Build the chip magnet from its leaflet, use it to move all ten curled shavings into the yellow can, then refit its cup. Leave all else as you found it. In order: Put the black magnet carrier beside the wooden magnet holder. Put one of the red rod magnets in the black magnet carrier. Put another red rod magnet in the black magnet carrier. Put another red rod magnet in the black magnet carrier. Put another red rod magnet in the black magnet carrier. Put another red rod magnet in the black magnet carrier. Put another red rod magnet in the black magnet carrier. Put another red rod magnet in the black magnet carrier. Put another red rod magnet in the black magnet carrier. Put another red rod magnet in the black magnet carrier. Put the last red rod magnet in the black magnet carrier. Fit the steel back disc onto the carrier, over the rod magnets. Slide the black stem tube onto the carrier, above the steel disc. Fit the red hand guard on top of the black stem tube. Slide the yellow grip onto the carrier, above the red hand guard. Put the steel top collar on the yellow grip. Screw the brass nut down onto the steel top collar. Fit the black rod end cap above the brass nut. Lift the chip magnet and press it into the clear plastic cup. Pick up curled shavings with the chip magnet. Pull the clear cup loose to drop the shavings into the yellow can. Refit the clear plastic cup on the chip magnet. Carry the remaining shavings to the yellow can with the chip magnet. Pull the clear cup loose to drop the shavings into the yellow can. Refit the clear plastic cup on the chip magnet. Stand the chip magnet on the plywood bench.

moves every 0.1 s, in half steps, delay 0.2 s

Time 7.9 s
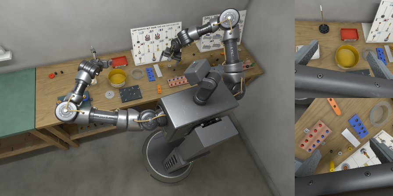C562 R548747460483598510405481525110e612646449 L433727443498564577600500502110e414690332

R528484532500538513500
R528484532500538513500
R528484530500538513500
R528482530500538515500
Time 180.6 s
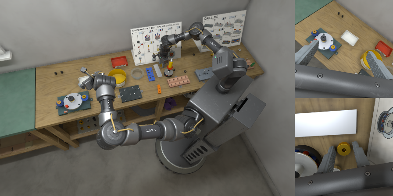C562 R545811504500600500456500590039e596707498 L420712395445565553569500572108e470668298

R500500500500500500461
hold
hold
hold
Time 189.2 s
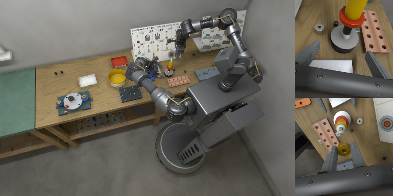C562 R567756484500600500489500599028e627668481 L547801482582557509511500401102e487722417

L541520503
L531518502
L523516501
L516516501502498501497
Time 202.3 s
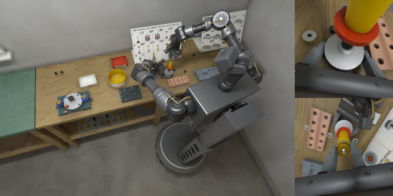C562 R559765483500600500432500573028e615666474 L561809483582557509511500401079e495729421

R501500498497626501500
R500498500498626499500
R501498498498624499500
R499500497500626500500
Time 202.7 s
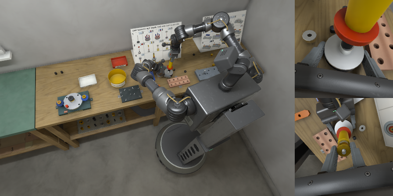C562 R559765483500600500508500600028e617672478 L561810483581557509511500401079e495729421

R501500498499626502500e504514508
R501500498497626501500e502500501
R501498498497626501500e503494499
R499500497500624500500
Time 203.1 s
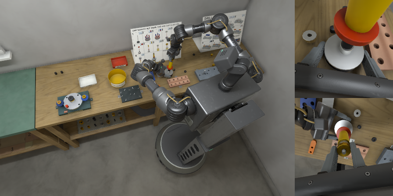C562 R559765483500600500579499562028e617677480 L561810483581557509511500401079e495729421

R499500497499626502500e501502503
R500500500499626502500
R500500500499626502500e504498501
R500500500499624502500e502498501
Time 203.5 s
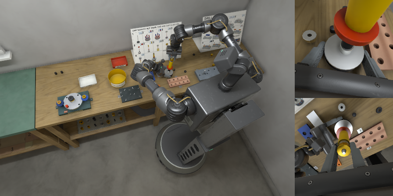C562 R559765483501600500599499484028e617677480 L561810483581557509511500401079e495729421

R498500499499626502500e502498501
R499500497499626502500e504498501
R498500499499624502500e503504503
R498500499499624502500e503502503
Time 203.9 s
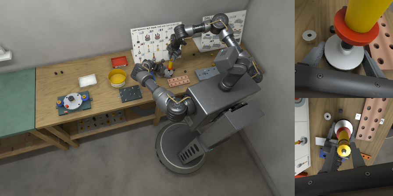C562 R559765483500600500555499417028e617677480 L561810483582557509511500401079e495729421

R500500500500626500500e503504503
R500500500500626500500e503494499
R501500498500624500500
R501500498500624500500e504514508
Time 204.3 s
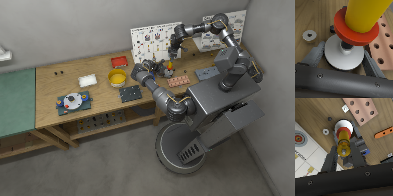C562 R559765483500600500476500403028e617677480 L561810483582557509511500401079e495729421

R500500500500598500500
R500500500500554500500
hold
hold
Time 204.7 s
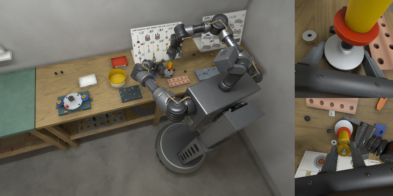C562 R559765483500600500419500442028e618679481 L561810483582557509511500401079e495729421

R501500498500500500500
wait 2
R500500500500500500510
R500500500500500500509
hold
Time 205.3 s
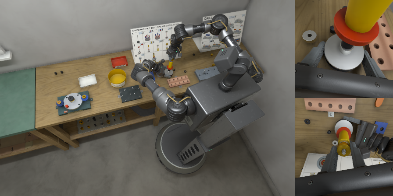C562 R559765483500600500417500445028e618679481 L561810483582557509511500401079e496729421

hold
R501498498500490500500
R501498498500454500500
R501498498500414500500e499478491
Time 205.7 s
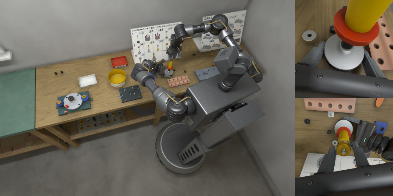C562 R559766483500600500417500444037e618679481 L561810483581557509511500401079e496729421

R500498500500390500500
R500498500499384502500
R500498500499384502500e498472487
R500500500500382500500
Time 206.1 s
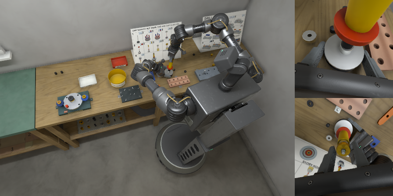C562 R559765482500600500458500409037e618676480 L561810483581557509511500401079e496729421

R500500500502382501500
R501500498502382501500
R501500498500384500500e495472484
R503498499500384500500
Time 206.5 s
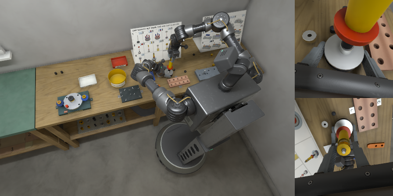C562 R559765483500600499533500406037e617671477 L561810483581557509511500401079e495729421

R500498500500384500500
R500498500500384500500
R500500500500384500500e497488491
R500500500501384503500e502498501
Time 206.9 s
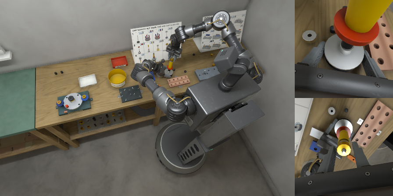C562 R559765482500600499590499455037e615666474 L561810483581557509511500401079e496729421

R501500498499384502500e503502503
R500498500500384500500e502500501
R500498500500384500500e500502500
R500498500502382501500
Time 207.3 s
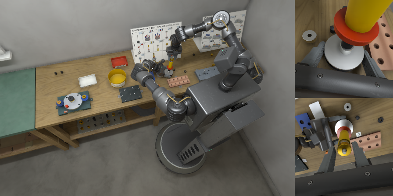C562 R559765482500600499595500530037e615665473 L561810483581557509511500401079e495729421

R501500498502384501500e502500501
R501500498500384500500
R501500498500384500500e503504505
R499500502500382500500e503502503
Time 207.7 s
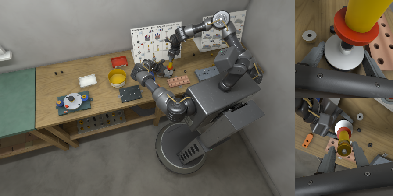C562 R559765482500600500548500588037e614665472 L561810483581557509511500401079e495729421

R500500500500384500500
R502500501500384500500e502500501
R501498498500384500500e503502503
R501500498500384500500e504504506
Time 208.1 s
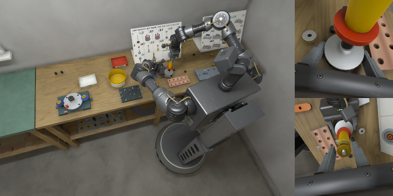C562 R559765483500600500473500596037e614665473 L561810483581557509511500401079e495729421

R500500500500384500500e501502503
R502500501500384500500
R500500500500384500500
R500498500500392500500
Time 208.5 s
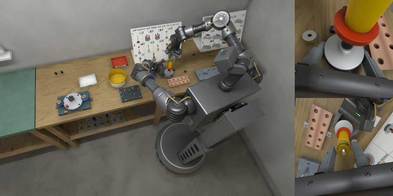C562 R559765482500600500414500551037e615665473 L561810483581557509511500401079e495729421

R501498498500430500500
R501498498500470500500
hold
R500500500500500500463
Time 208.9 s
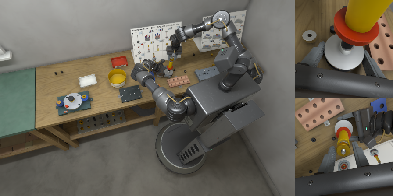C562 R559765483500600500400500494037e613662470 L561810483581557509511500401079e496729421

hold
hold
hold
hold
hold
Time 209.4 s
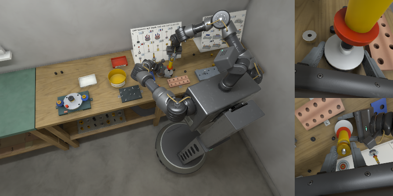C562 R559765483500600500400500494029e613662470 L561809483581557509511500401079e495729421

R501500498499510502500
R501500498499550502500
R501500498500592500500
R500500500500618500500
R500500500500624500500
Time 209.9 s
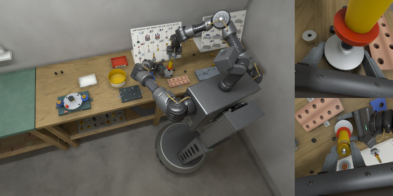C562 R559765483500600500400500505028e614663471 L561810483581558509511500401079e496729421

R500500500499624502500
R500500500499626502500
R501500498500626500500
R501500498498626499500
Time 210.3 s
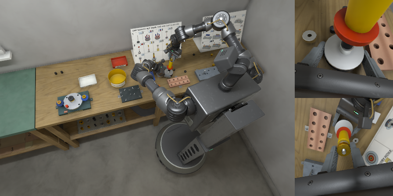C562 R559765483500600500433500574028e616668475 L561810483581557509511500401079e496729421

R501500498498626499500
R501500498499626502500
R501500498499626502500e503520509
R501500498497624501500e503510505
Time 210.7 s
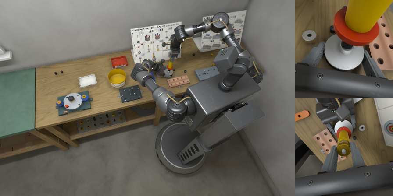C562 R559765483500600500509500600028e617674478 L561810483581557509511500401079e496729421

R498500499497624501500e501504503
R499500497497626501500e501504503
R499500497499626502500e501504503
R499500497499626502500e503504503
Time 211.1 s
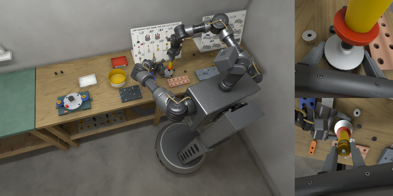C562 R559765483500600500579499561028e617676480 L561810483581557509511500401079e495729421

R500500500497624501500e502498501
R500500500499626502500
R500500500499624502500e503502503
R498500499499626502500e503504503
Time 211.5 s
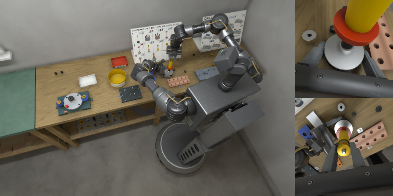C562 R559766483501600500598499482028e617676480 L561810483581557509511500401079e495729421

R500500500499626502500e502498501
R499500497499626502500e503504503
R500500500499626502500e504496501
R498500499500626500500
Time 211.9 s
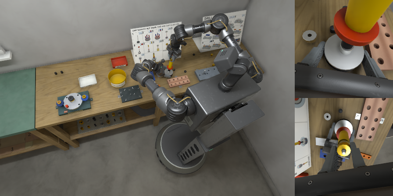C562 R559766483500600500554499416028e617677480 L561810483581557509511500401079e495729421

R500500500500624500500e502500501
R501500498500624500500
R501500498499626502500e506512508
R500500500500616500500
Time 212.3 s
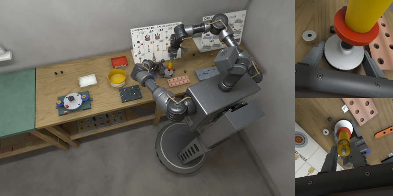C562 R559766483500600500475500403028e617677480 L561810483582557509511500401079e495729421

R500500500500576500500
R501500498500532500500
hold
hold
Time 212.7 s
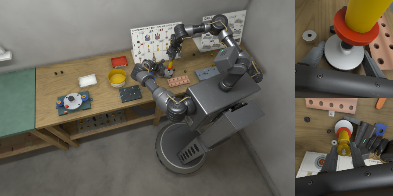C562 R559766483500600500417500444028e618680481 L561810483582557509511500401079e495729421

R500500500500500500510
R500500500500500500509
hold
hold
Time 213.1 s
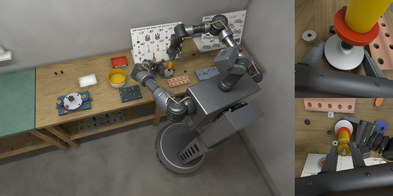C562 R559766483500600500416500446034e618680481 L561810483581557509511500401079e495729421

hold
R501500498500474500500
R501498498500432500500
R501498498500398500500e499472489
